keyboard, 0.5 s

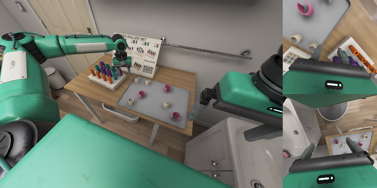R 179 211 82, -1 100 1, -92 -1 38, 110. L -118 424 526, 0 100 1, -100 0 -6, 54. Camera 558, 0 77 63, 100 0 0

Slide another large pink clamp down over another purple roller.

L> d96 f23 s83 q16
